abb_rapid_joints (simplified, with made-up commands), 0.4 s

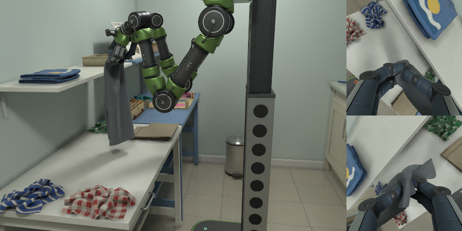R joints -31 32 132 3 -97 156, 550 31 1327, 53 6 -85, -55 -74 -39, 0, tips 0 -5 141, 12 12 146, -12 11 145. L joints 0 28 142 26 -105 153, 551 171 1323, 53 0 -85, 63 -67 39, 0, tips 0 5 141, 12 -9 145, -12 -5 144. Torso joints 728. Base. Camera 4 1472 1451, 19 -94 -28, -98 -19 -3
T_ROB_R: MoveAbsJ [-30.9,31.8,132.0,3.4,-97.4,155.7], v10, fine, tool0;
T_ROB_R: g_MoveTo 0.0;
T_ROB_R: Set_thumb [0.0,-5.1,141.4];
T_ROB_R: Set_index [11.5,11.8,145.6];
T_ROB_R: Set_middle [-11.5,11.5,145.4];
T_ROB_L: MoveAbsJ [-0.5,27.6,142.3,26.0,-104.5,152.6], v10, fine, tool0;
T_ROB_L: g_MoveTo 0.0;
T_ROB_L: Set_thumb [0.0,5.0,141.0];
T_ROB_L: Set_index [11.5,-8.5,144.8];
T_ROB_L: Set_middle [-11.5,-5.5,143.6];
Set_torso [728.4];
Set_base [0.0,0.0,0.0];

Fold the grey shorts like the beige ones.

T_ROB_R: MoveAbsJ [-31.0,31.8,132.0,3.2,-97.4,155.6], v10, fine, tool0;
T_ROB_R: Set_thumb [0.0,11.5,132.1];
T_ROB_R: Set_index [11.5,-5.2,137.5];
T_ROB_R: Set_middle [-11.5,-4.7,138.0];
T_ROB_L: MoveAbsJ [-0.4,27.6,142.2,26.1,-104.5,152.5], v10, fine, tool0;
T_ROB_L: Set_thumb [0.0,-10.0,132.8];
T_ROB_L: Set_index [11.5,8.2,136.9];
T_ROB_L: Set_middle [-11.5,6.2,137.6];
Set_base [0.0,-0.3,0.0];
